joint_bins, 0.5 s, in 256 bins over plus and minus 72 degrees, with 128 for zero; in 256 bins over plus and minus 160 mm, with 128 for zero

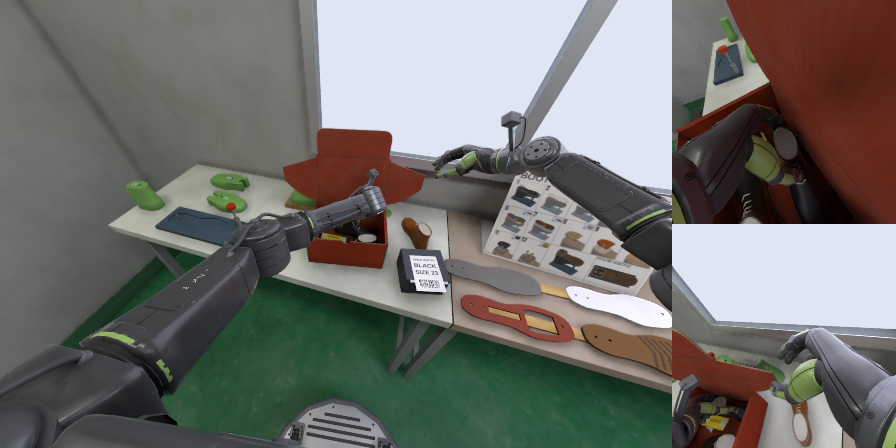R joints 86 42 -83 60 116 -39 26, 699 -203 271, 8 76 -64, 99 -10 0, 37, tips 15 21 124, 24 73 125, 6 72 125, -10 40 66, -21 39 60. L joints 71 -4 -81 43 29 -88 138, 665 59 71, 39 -12 -91, -18 -98 5, 72, tips 15 -3 125, 24 -90 125, 6 -90 125, -10 -40 65, -22 -39 59. Torso joints 436. Base. Camera 106 9 608, 70 10 -70, 14 -99 0

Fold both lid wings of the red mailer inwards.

128 128 128 128 128 128 128 97 128 128 128 128 128 128 128 128 128 128 128 128 128 128 128 142 147 126 164 140 114 126 188 128 128 128 128 128 128 128 128 128 128 128 129 129 128 129 128 128 128 128
